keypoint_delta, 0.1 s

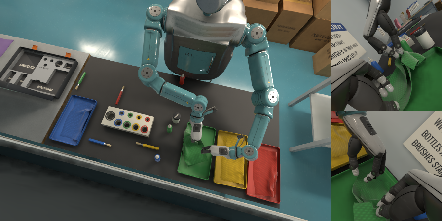R 170 913 226, 0 100 0, -11 0 -99, 0, tips 16 38 126, 20 50 126, 5 49 127. L 241 954 159, -36 93 9, 93 36 0, 20, tips 15 -29 124, 21 -64 125, 4 -64 125. Base. Camera 1003, 1 92 38, 100 -2 0

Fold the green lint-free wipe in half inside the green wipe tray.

R500500500t501521492i499489496m500492496 L482509500509503499500501498t500500500i500500500m500500500 B500500500
